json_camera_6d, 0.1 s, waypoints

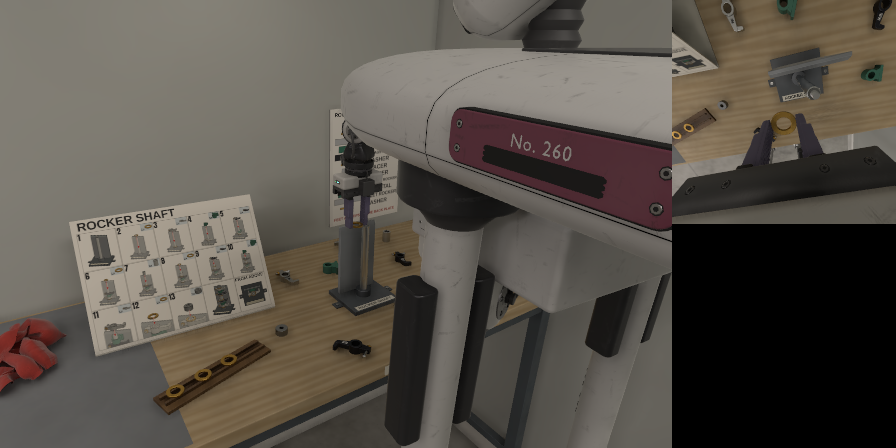R 49 -7 1112, -2 92 38, 84 -19 50, 32. Base. Camera 654, 1 -93 -38
{"arm": {"position": [0.049, -0.007, 1.112], "rotation": [-0.538, -0.332, 0.775, 0.843, -0.191, 0.503], "gripper": 0.032}, "base": [0.000, 0.000, 0.000]}

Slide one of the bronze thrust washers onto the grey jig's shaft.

{"arm": {"position": [0.081, -0.019, 1.131], "rotation": [-0.545, -0.336, 0.768, 0.838, -0.191, 0.511], "gripper": 0.026}, "base": [0.000, 0.000, 0.000]}
